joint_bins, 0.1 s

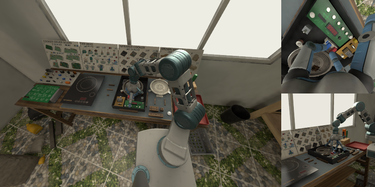R joints 25 -71 30 102 -10 43 -32, 462 262 96, -5 13 -99, 7 99 13, 17, tips 0 -18 157, 124 0 138, 0 18 157, -124 0 138. Torso joints 581. Base. Head 3 55. Camera 12 167 762, 57 3 -82, 5 -100 0

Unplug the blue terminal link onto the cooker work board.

128 128 131 129 129 124 127 27 128 128 128 128 128 128 128 128 128 128 128 128 128 128 128 128 128 128
